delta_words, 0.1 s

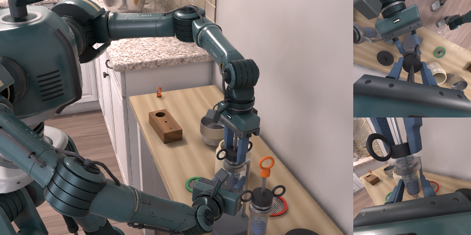R 140 683 860, 48 14 87, 88 -1 -48, 42. L 140 603 861, -1 100 -1, -46 0 89, 44. Base. Camera 847, 0 51 86, 100 0 0

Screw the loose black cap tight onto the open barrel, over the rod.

R right 0 close 13 L down 1 ccw 21 close 8 B500500500
